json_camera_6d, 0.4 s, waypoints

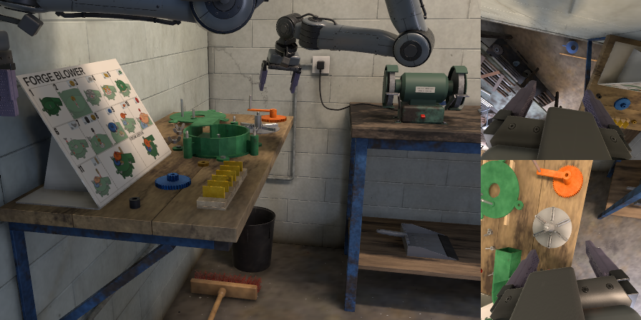R 121 -240 1535, -15 78 60, 98 5 17, 94. L -385 -69 708, 0 96 29, 21 -28 94, 94. Base. Camera 1217, 0 -96 -29
{"right": {"position": [0.121, -0.240, 1.535], "rotation": [-0.103, -0.620, 0.777, 0.983, 0.054, 0.174], "gripper": 0.094}, "left": {"position": [-0.385, -0.069, 0.708], "rotation": [-0.979, -0.056, 0.197, 0.205, -0.282, 0.937], "gripper": 0.094}, "base": [0.000, 0.000, 0.000]}

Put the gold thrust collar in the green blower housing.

{"right": {"position": [0.163, -0.170, 1.466], "rotation": [0.015, -0.289, 0.957, 1.000, 0.002, -0.015], "gripper": 0.094}, "left": {"position": [-0.385, -0.069, 0.709], "rotation": [-0.979, -0.056, 0.197, 0.205, -0.282, 0.937], "gripper": 0.094}, "base": [0.000, 0.000, 0.000]}
